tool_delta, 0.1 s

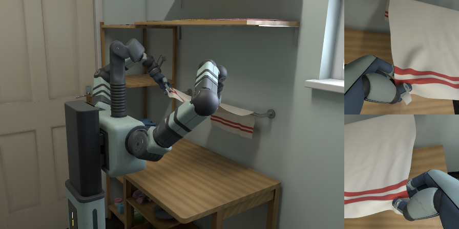R 148 316 1450, -63 51 59, 74 63 24, 0, tips 12 40 101, 17 47 104, 4 48 104, -11 44 102. L -9 312 1674, 33 50 -80, -49 -64 -59, 0, tips 14 -40 102, 18 -49 106, 3 -38 103, -10 -38 102. Base. Camera 726, 0 25 97, 100 -1 0

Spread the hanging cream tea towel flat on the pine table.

R511488490t502511494i500490496m500497499r500500500 L511512490t501485492i499513495m501503498r500500500 B500500500
